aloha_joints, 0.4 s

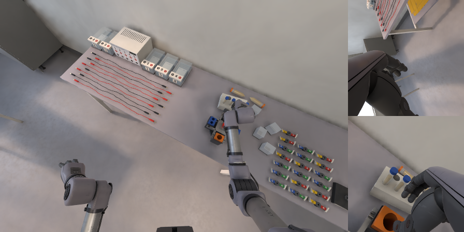R joints 9 8 86 -11 -62 32, 534 -372 145, 1 0 -100, 88 -48 1, 45, tips 15 17 124, 23 77 125, 5 76 125, -11 40 64, -27 37 58. L joints -40 15 137 -35 -85 0, 189 449 262, -34 69 -63, -94 -21 27, 96, tips 15 12 123, 26 -105 124, 5 -106 125, -16 -106 122, -40 -102 103. Torso joints 649. Base. Camera 216 -2 916, 36 -1 -93, -3 -100 0
[-0.701, 0.262, 2.392, -0.613, -1.483, 0.004, 1.00, 0.015, 0.012, 0.123, 0.026, -0.105, 0.124, 0.005, -0.106, 0.125, -0.016, -0.106, 0.122, -0.040, -0.102, 0.103, 0.161, 0.133, 1.502, -0.195, -1.086, 0.559, 0.46, 0.015, 0.017, 0.124, 0.023, 0.077, 0.125, 0.005, 0.076, 0.125, -0.011, 0.040, 0.064, -0.027, 0.037, 0.058, 0.649, 0.000, 0.000, 0.000]

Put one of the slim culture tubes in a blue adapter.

[-0.702, 0.263, 2.392, -0.614, -1.483, 0.005, 1.00, 0.015, 0.012, 0.123, 0.026, -0.105, 0.124, 0.005, -0.106, 0.125, -0.016, -0.106, 0.122, -0.040, -0.102, 0.103, 0.388, 0.272, 1.237, 0.042, -1.018, 0.354, 0.36, 0.016, 0.025, 0.124, 0.023, 0.071, 0.125, 0.005, 0.071, 0.125, -0.011, 0.040, 0.066, -0.027, 0.037, 0.059, 0.649, 0.000, 0.000, 0.000]
